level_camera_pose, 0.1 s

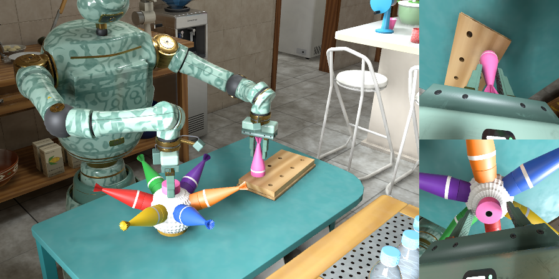R -109 661 1108, 0 100 1, 12 1 -99, 75. L 169 695 1378, 1 100 1, -90 1 43, 31. Base. Camera 803, 0 42 91, 100 0 0
R473665527500600501512501401075 L542674594501600501410501543031 B500500500

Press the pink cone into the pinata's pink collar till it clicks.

R473662527500600500512500401075 L542670594501600500410501543029
